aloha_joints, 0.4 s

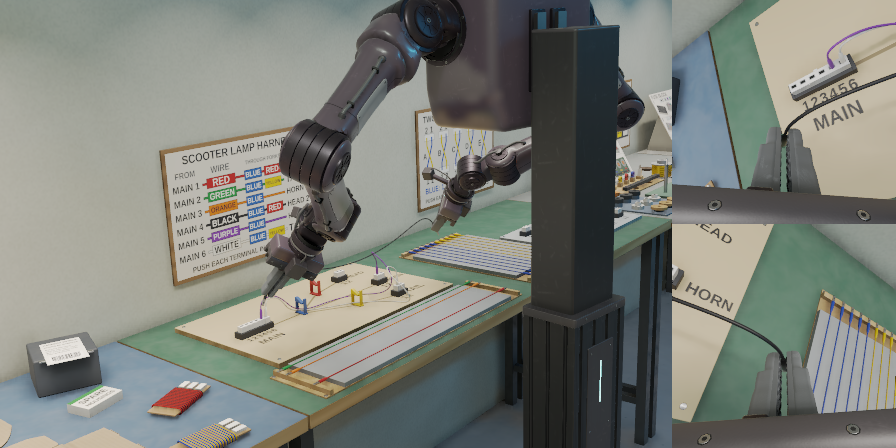R joints -1 52 -50 109 18 -51 12, 458 -249 925, 66 -12 -74, 43 -75 51, 4. L joints -17 56 -41 113 29 -53 14, 391 324 916, 59 28 -76, -25 -83 -50, 4. Torso joints 917. Base. Camera -939 1242 1442, 75 -62 -24, -65 -76 -5
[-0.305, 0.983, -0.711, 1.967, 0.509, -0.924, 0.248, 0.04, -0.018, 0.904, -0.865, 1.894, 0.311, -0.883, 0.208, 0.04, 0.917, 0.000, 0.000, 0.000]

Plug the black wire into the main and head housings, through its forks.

[-0.345, 0.898, -0.518, 1.903, 0.251, -0.780, 0.580, 0.00, -0.055, 0.843, -0.668, 1.825, 0.063, -0.763, 0.511, 0.00, 0.917, 0.000, 0.000, 0.000]
